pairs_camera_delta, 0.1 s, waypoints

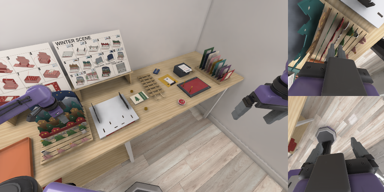R 372 71 397, 0 67 74, 99 12 -11, 94. L -448 133 650, 0 68 74, 75 49 -44, 13. Base. Camera 702, 0 -68 -74

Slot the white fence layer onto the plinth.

R: position x=+0 y=+0 z=-1 rotation rx=-0.2 ry=-0.1 rz=-0.1 | L: position x=-31 y=+40 z=+12 rotation rx=+0.0 ry=+11.7 rz=+12.7 | base forward=+0 left=+0 turn_left=-0.1
